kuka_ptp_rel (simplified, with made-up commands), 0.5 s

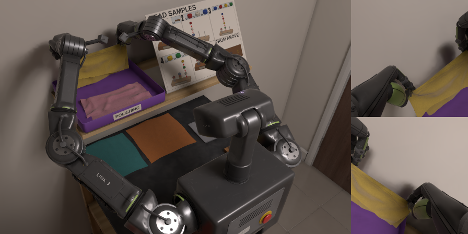R joints 119 7 -86 50 68 -65 45, 688 -14 502, 42 8 -90, 90 7 43, 0, tips 13 55 118, 20 60 126, 4 61 124, -12 55 121, -27 57 109. L joints 116 27 -77 58 -111 66 -151, 692 186 513, 43 -7 -90, -90 7 -43, 0, tips 11 -44 120, 22 -47 124, 5 -59 123, -13 -47 121, -27 -49 109. Torso joints 398. Base. Camera -353 470 1119, 62 -44 -65, -57 -82 2

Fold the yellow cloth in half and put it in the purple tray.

R: PTP_REL {A1 3.09, A2 3.70, A3 3.47, A4 9.94, A5 5.80, A6 -13.65, A7 3.05}
L: PTP_REL {A1 4.24, A2 3.43, A3 0.96, A4 7.83, A5 6.12, A6 14.13, A7 3.06}
